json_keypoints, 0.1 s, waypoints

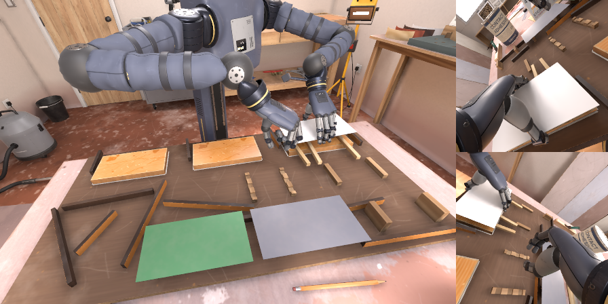R 457 -275 150, 0 0 -100, 80 59 0, 24, tips 15 27 124, 24 66 125, 6 66 125, -10 40 66, -21 39 60. L 453 -33 60, -1 0 -100, -77 63 0, 96, tips 15 20 118, 21 -112 121, 4 -108 124, -13 -110 120, -28 -102 104. Base. Camera 669 -673 482, -55 55 -63, 74 67 -6
{"right": {"points": [456.7, -275.2, 269.7, 439.4, -288.4, 149.6, 475.1, -262.0, 149.7], "thumb": [14.7, 26.9, 124.3], "index": [24.1, 66.4, 125.4], "middle": [5.9, 66.2, 125.4], "ring": [-9.9, 40.0, 65.9], "little": [-21.1, 39.5, 59.5]}, "left": {"points": [453.7, -32.2, 180.4, 407.9, 4.1, 60.6, 497.7, -69.4, 60.3], "thumb": [15.2, 20.1, 117.8], "index": [21.2, -112.4, 120.9], "middle": [4.3, -107.5, 123.8], "ring": [-13.1, -109.8, 119.9], "little": [-27.9, -101.7, 103.8]}, "base": [0.0, 0.0, 0.000]}

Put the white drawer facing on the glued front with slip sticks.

{"right": {"points": [457.3, -276.3, 269.7, 439.5, -289.0, 149.7, 475.1, -262.4, 149.8], "thumb": [14.9, 26.6, 124.4], "middle": [6.0, 66.2, 125.4], "ring": [-9.9, 40.0, 66.1], "little": [-21.5, 39.3, 58.9]}, "left": {"points": [455.3, -26.5, 160.7, 409.9, 3.8, 39.1, 498.5, -70.9, 42.7], "thumb": [13.2, 20.7, 117.6], "index": [21.3, -107.2, 123.0], "middle": [4.7, -108.0, 123.8], "ring": [-13.1, -107.8, 120.9], "little": [-28.3, -102.9, 103.1]}}
